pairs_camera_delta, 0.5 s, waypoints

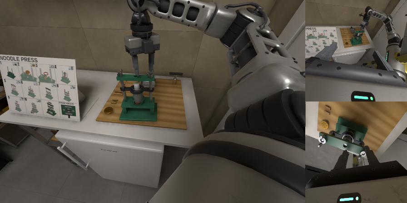R -34 -125 440, 0 73 68, 86 -35 38, 51. L -372 -73 -56, 45 -15 88, 86 35 -38, 110. Base. Head -42 43. Camera 466, 0 -73 -68

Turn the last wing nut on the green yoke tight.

R: position x=+3 y=+30 z=-31 rotation rx=+0.1 ry=-0.8 rz=-0.6 grip=+1 | L: position x=+1 y=+0 z=+0 | base forward=+0 left=+0 turn_left=+0.0
